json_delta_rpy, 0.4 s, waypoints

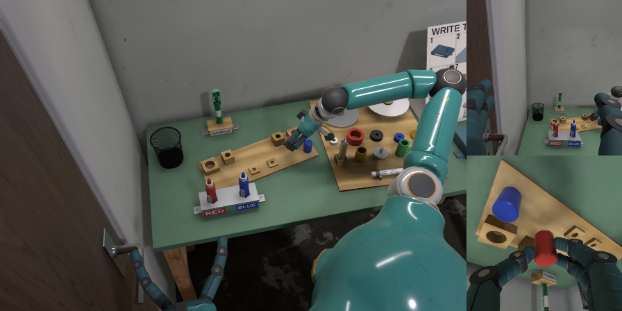R 479 -300 79, 45 14 -88, -22 97 4, 21, tips 0 -19 146, 12 19 147, -12 19 146. L 317 295 428, 77 -63 11, -63 -78 -3, 126, tips 0 75 145, 12 -74 147, -12 -74 147. Base. Camera 11 456 1068, 45 -46 -77, -76 -65 -6

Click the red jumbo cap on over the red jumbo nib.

{"right": {"position": {"x": 26.9, "y": 124.2, "z": 57.4}, "rotation": {"roll": -0.1, "pitch": 2.2, "yaw": 0.0}, "grip": 0.05, "thumb": {"thumb_x": 0.0, "thumb_y": 8.9, "thumb_z": -2.8}, "index": {"index_x": 0.0, "index_y": -6.8, "index_z": -1.8}, "middle": {"middle_x": 0.0, "middle_y": -5.5, "middle_z": -1.6}}, "left": {"position": {"x": 0.1, "y": 0.0, "z": 0.0}}, "base": {"forward": 0.0, "left": -0.1, "turn_left": 0.0}}
